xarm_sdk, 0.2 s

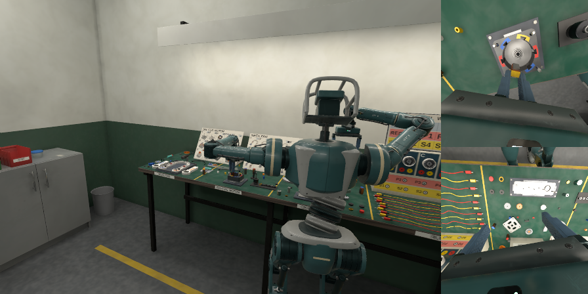R 310 -168 308, 0 0 -100, 0 100 0, 110. L 428 470 92, 6 0 -100, -70 -71 -4, 17. Base. Camera -1064 225 611, 95 21 -23, 22 -98 2
right.set_servo_cartesian([309.9, -168.2, 308.3, 180.0, 0.0, -180.0])
right.set_gripper_position(850)
left.set_servo_cartesian([428.5, 470.3, 91.6, -177.9, -2.4, -44.9])
left.set_gripper_position(130)
base.move(0.0, 0.0, 0.0)

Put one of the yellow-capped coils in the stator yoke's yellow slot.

right.set_servo_cartesian([309.9, -168.1, 308.4, 180.0, 0.0, -180.0])
left.set_servo_cartesian([426.7, 469.3, 91.6, -177.8, -2.5, -44.9])
left.set_gripper_position(62)
base.move(-0.1, -0.1, 0.0)
